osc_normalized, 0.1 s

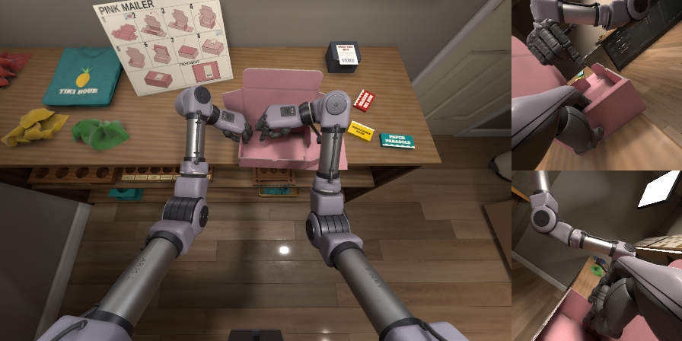R 538 -22 994, -3 48 -88, 0 88 48, 0, tips 21 44 80, 20 47 125, 5 44 75, -11 40 66, -27 38 59. L 585 57 894, -1 -20 -98, 7 98 -20, 3, tips 16 -43 121, 22 -61 124, 5 -61 123, -12 -62 121, -31 -63 110. Base. Head 0 69. Camera 217 0 1526, 36 0 -93, 0 -100 0

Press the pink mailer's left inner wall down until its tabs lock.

[-0.010, 0.112, -0.055, 0.016, -0.003, 0.015, 1.00, 0.000, 0.000, 0.000, 0.000, 0.000, 0.000, 0.000, 0.000, 0.000, 0.000, 0.000, 0.000, 0.000, 0.000, 0.000, 0.000, 0.000, 0.000, 0.000, 0.000, 0.000, 0.99, 0.000, 0.000, 0.000, 0.000, 0.000, 0.000, 0.000, 0.000, 0.000, 0.000, 0.000, 0.000, 0.000, 0.000, 0.000, 0.000, 0.000, 0.000, 0.000, 0.000]
